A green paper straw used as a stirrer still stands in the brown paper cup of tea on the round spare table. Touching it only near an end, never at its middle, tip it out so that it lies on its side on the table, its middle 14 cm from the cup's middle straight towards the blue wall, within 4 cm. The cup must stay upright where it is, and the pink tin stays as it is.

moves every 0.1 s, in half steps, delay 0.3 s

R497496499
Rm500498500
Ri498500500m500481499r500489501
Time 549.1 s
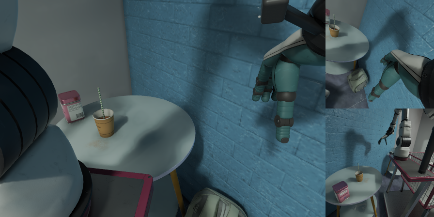C531 R540544316500600500515500599096t515488623i521606624m504606625r487607622e474423290

Ri496500500m500456485r500458494
Ri495500500m502444462r502436467
Rm502458456r503448447
Ri498500500m502482468r502477457
Rr501496478
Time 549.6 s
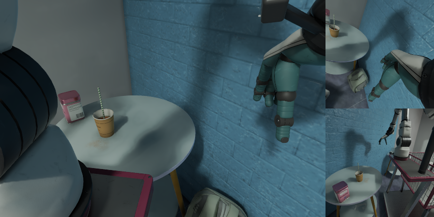C531 R540544316500600500515500599081t515488623i517606624m504562610r488564614e474423290

Rm500499494r500499493
Rt500501500i500499500m500500496r500500495
R490500508501500504500t500512501i500489501
R478502523501498510500t500514501i500488501r500501498
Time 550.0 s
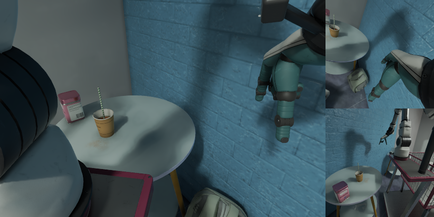C531 R540544316500600500515500599072t515488623i516605624m506544578r490539570e474423290

R462504541500496517500t500515501i500485501
R448506557500496523500t500513500i500486500
R440510570500496525500t500513500i500487500
R437514575501496527500t500513500i500488500
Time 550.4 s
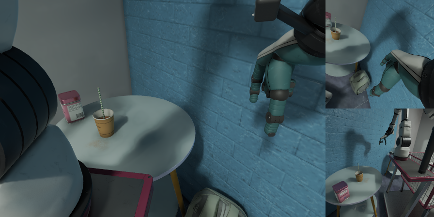C531 R536544321493600500514501599052t515501624i516592625m506544575r490540566e475423291

R436516578501496527500t500512500i500488500
R436518578501496527500t500510500i500489500
R436518578502496525500t500508500i499495500
R437520580502496525500t500502500i499496500
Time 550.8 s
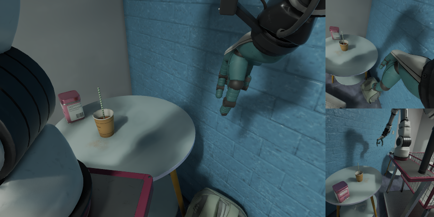C531 R523548337474596500510503599028t515517624i516576625m506544575r490540566e478424295

R438520577502496523500t500503500
R438522577502496523500t500503499i500495499m500500499
R438522577502496525500t501511497i502488497m500500497r500500497
R438524577502496525500t500504499i500495499m500500499r500500499
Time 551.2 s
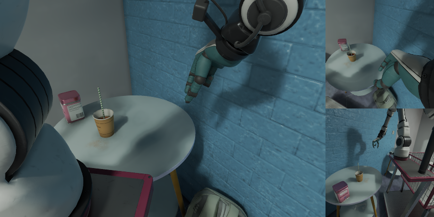C531 R509552354457590499506505600018t515523624i515569625m506544575r490540566e486427301

R437524575502496523500t500498501i500503501m500500501r500500501
R437524575502496523500i499507502r500500502
R437526575500496525500e560548551
R436528576501496527500
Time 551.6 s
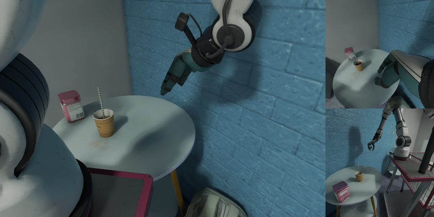C531 R497557369443582498503505600008t516530623i516562624m506544573r490540565e494432309

R435528574503498527500
R434528572503498527500
R430530571502496529500
R430530567501496532500
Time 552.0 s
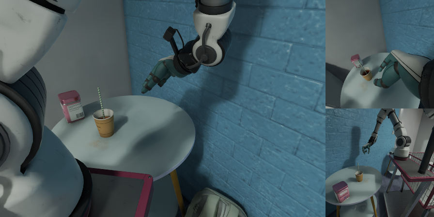C531 R481564388427568496498504600016t515525624i515568626m506544574r490540566e509444323

R432528560501496534500
R433528551501496534500
R442524535502496531500
R454518520501496527500
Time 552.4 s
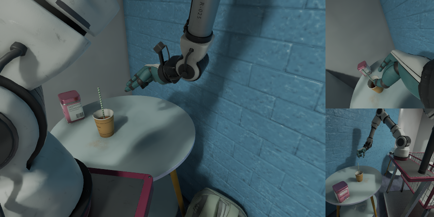C531 R466570403413549493493503600016t515525624i515568626m506544574r490540566e519461338

R465512510501498521500
R476506504501498515500
R485504499501498510500
hold
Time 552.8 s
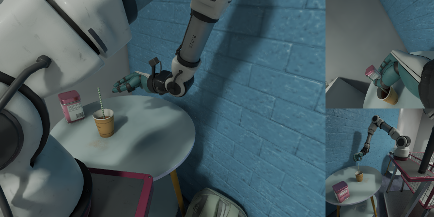C531 R456574408405530490490501599016t515525624i515568626m506544574r490540566e525476347

hold
hold
hold
R497496499
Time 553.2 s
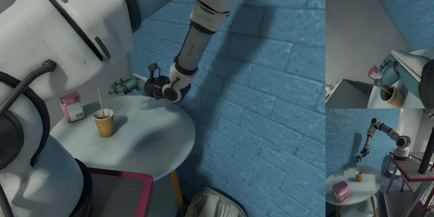C531 R454575408404526489489500599016t515525624i515568626m506544574r490540566e526480348

R497494499
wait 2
R495498498
R480502497
R464506494
R458508494
